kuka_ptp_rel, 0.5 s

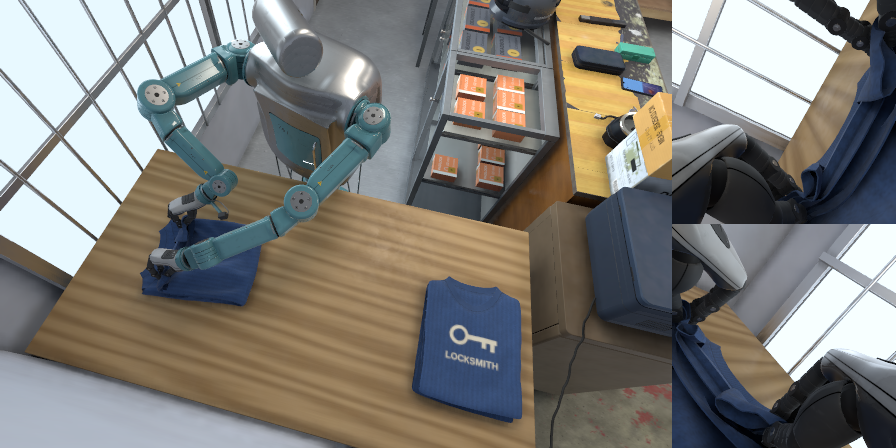R joints 109 13 -125 104 48 -99 143, 565 -155 52, 31 -21 -93, 66 -65 37, 0, tips 15 36 125, 21 49 125, 3 49 125. L joints 84 -3 -76 32 106 -29 -66, 717 -78 52, 42 -21 -88, -27 90 -34, 0, tips 16 -34 125, 21 -50 126, 4 -49 125. Torso joints 228. Base. Camera 771 526 1045, -43 -24 -87, -55 83 4

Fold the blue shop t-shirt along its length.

R: PTP_REL {A1 -0.44, A2 -1.18, A3 0.68, A4 -0.69, A5 0.45, A6 -0.71, A7 0.07}
L: PTP_REL {A1 -0.13, A2 3.10, A3 -1.41, A4 4.85, A5 -1.50, A6 0.78, A7 3.40}
L: GRIP(0.0)
SET_base({forward 2.1, left -4.9, turn_left -0.21})
